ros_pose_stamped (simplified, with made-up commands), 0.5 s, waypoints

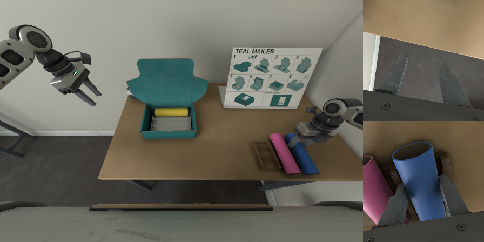R 330 -510 38, -18 0 -98, -2 -100 0, 44. L 462 344 193, -1 -21 -98, -100 -1 1, 44. Base. Head 0 55. Camera 112 0 535, 57 0 -82, 0 -100 0
right_pose: {position: {x: 0.3299, y: -0.5102, z: 0.0377}, orientation: {x: -0.996, y: 0.008, z: 0.088, w: 0.001}}
right_gripper: {position: 0.0441}
left_pose: {position: {x: 0.4625, y: 0.3442, z: 0.1934}, orientation: {x: 0.705, y: -0.701, z: 0.073, w: 0.078}}
left_gripper: {position: 0.0441}
base: {forward: 0.0000, left: 0.0000, turn_left: 0.000}
head: {pan: -0.001, tilt: 0.961}

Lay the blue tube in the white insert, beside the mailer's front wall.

right_pose: {position: {x: 0.3297, y: -0.5091, z: 0.0590}, orientation: {x: -0.996, y: 0.008, z: 0.088, w: 0.001}}
right_gripper: {position: 0.0377}
left_pose: {position: {x: 0.4626, y: 0.3442, z: 0.1931}, orientation: {x: 0.706, y: -0.700, z: 0.072, w: 0.078}}
base: {forward: -0.0001, left: 0.0000, turn_left: 0.000}
